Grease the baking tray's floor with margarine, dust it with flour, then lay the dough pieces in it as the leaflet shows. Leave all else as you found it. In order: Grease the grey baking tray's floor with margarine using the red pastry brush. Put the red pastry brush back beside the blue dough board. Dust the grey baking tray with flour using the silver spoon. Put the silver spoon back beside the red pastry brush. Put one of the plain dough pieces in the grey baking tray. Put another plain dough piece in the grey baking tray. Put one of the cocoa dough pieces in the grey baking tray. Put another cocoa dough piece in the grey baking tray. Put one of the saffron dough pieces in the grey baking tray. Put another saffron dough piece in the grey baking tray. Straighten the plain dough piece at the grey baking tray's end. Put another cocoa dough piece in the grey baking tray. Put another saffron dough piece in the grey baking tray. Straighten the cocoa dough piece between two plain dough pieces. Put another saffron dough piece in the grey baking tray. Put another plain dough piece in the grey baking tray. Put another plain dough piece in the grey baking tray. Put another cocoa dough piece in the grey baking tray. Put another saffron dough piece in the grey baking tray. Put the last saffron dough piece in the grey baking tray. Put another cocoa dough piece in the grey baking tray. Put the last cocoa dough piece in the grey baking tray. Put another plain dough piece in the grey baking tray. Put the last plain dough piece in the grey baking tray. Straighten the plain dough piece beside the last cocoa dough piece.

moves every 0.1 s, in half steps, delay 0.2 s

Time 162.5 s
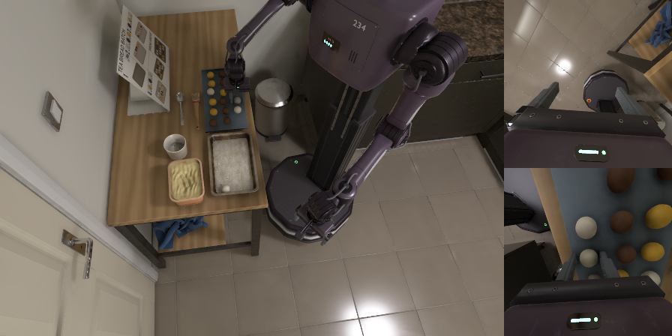C561 R485800507500600500400500493044e535688546 L553774342501600500431500572110e615716407

hold
hold
hold
hold
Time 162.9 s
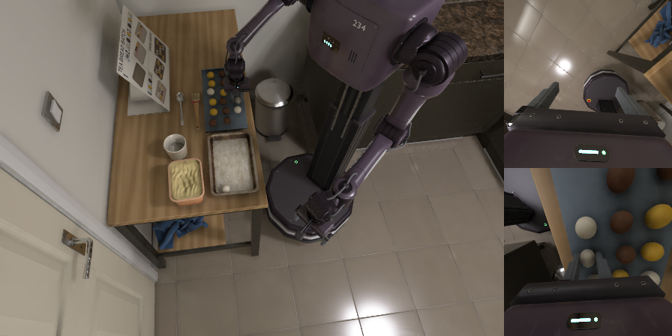C561 R484800507500600500400500493028e535688546 L553774342501600500431500572110e614716407

R503464500
R502432493
R499438460498504507500
R494460425496510517500
R491482403495514521500
